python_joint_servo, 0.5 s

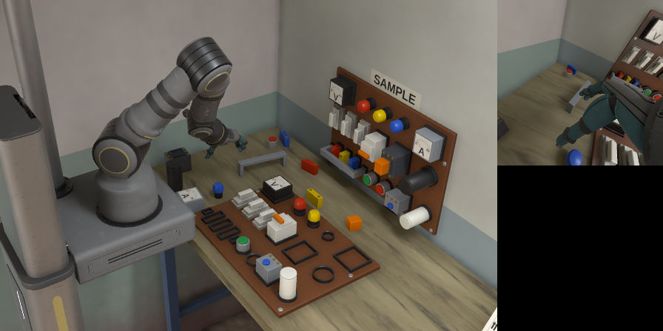R joints 42 39 60 142 30 -32 -22, 406 164 114, 3 41 -91, 100 -7 0, 81, tips 12 -8 104, 18 86 105, 4 87 105. Torso joints 591. Base. Camera -361 -1138 1081, 45 70 -56, 84 -54 0
arm.servo_j([0.728, 0.688, 1.043, 2.483, 0.518, -0.563, -0.377])
arm.gripper.move(0.081)
arm.move_thumb(0.012, -0.008, 0.104)
arm.move_index(0.018, 0.086, 0.105)
arm.move_middle(0.004, 0.087, 0.105)
torso.move(0.591)
base.move(0.000, 0.000, 0.000)

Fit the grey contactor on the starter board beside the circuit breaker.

arm.servo_j([0.333, 0.933, 1.046, 2.476, 0.591, -0.960, -0.229])
arm.move_thumb(0.013, -0.008, 0.104)
arm.move_index(0.017, 0.086, 0.106)
